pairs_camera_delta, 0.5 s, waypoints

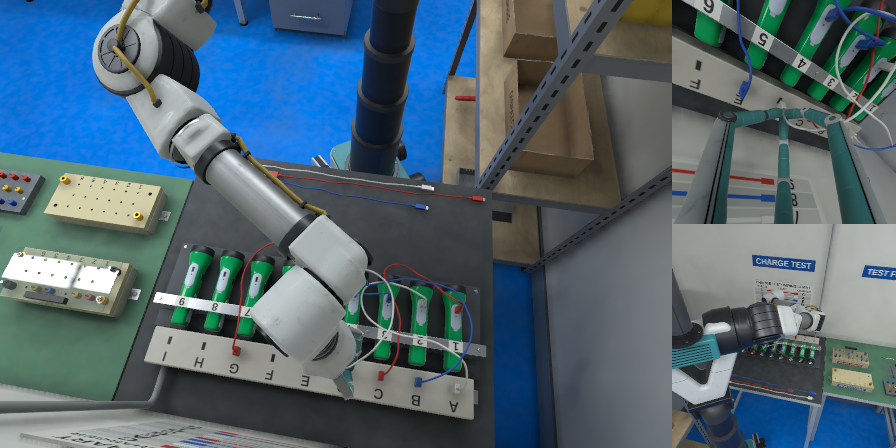R 16 247 653, 20 52 83, 96 6 -27, 0, tips 0 -9 199, 4 4 200, -5 2 199. Base. Camera 1594, 0 -42 -91

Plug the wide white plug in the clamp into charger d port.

position x=-1 y=+1 z=+4 rotation rx=+0.1 ry=-0.1 rz=+0.1 grip=-1 thumb thumb_x=+0 thumb_y=+5 thumb_z=-1 index index_x=-9 index_y=-7 index_z=-4 middle middle_x=+9 middle_y=-5 middle_z=-4 | base forward=+0 left=+0 turn_left=+0.0
